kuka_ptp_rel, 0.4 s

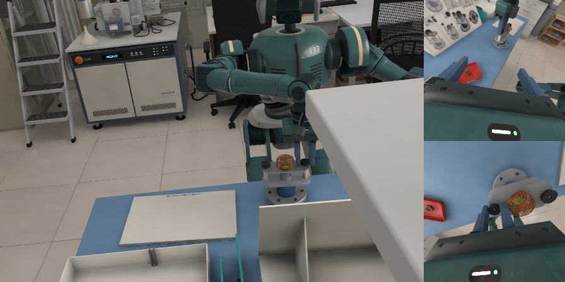R joints 105 17 -97 69 -75 92 61, 546 -78 115, 0 1 -100, -17 -99 -1, 24. L joints 41 47 -5 110 -78 85 -29, 463 206 205, 32 -83 -46, -94 -34 -4, 110. Torso joints 313. Camera 1476 -317 719, -88 0 -48, 6 99 -10

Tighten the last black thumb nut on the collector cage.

R: PTP_REL {A1 1.59, A2 -0.13, A3 -2.85, A4 -0.02, A5 2.50, A6 -1.62, A7 50.13}
R: GRIP(20.8)
